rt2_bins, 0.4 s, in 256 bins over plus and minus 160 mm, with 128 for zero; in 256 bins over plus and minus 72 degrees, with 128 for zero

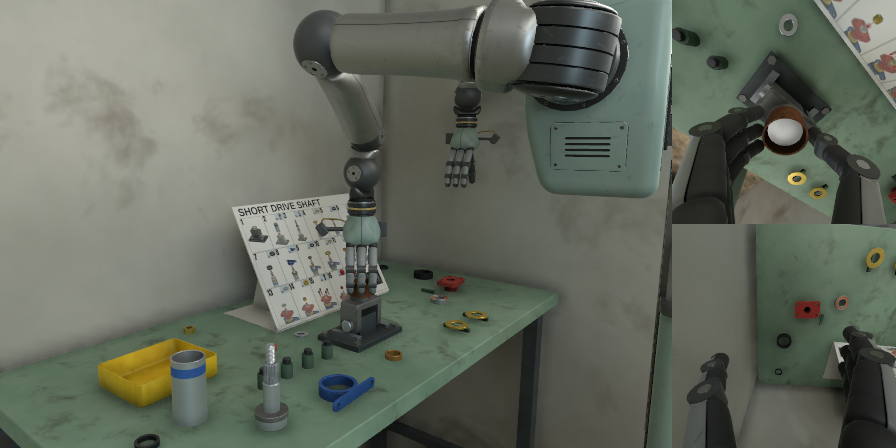R 435 -538 306, 0 0 -100, 0 100 0, 126, tips 0 -75 145, 23 74 147, 0 74 147, -23 74 147. L 482 -16 120, -1 0 -100, 48 -88 -1, 49, tips 0 36 145, 23 -30 146, 0 -31 146, -23 -30 146. Base. Camera -39 948 423, 51 -84 -16, -85 -52 0

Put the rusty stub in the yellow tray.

0 128 128 128 128 128 128 0 128 128 128 128 128 128 128 128 128 128 128 128 128 128 128 128 128 128 155 128 128 128 128 133 128 128 126 128 128 133 128 128 128 128
